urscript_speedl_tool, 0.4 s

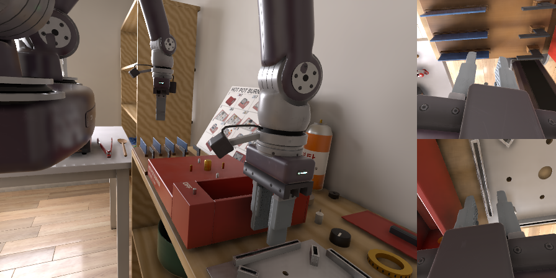R 106 206 332, 0 100 0, 41 0 -91, 30. L -151 111 801, -1 100 0, 16 0 -99, 30. Base. Camera 262, 2 22 98, 100 -7 0

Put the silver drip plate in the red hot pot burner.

speedl(in_tool([0.025, -0.001, 0.057, 0.00, 0.00, 0.00]), a=5) # right
rq_move(173) # right
speedl(in_tool([0.000, 0.000, 0.000, 0.00, 0.00, 0.00]), a=5) # left
rq_move(175) # left
set_base([0.000, 0.000, 0.000])
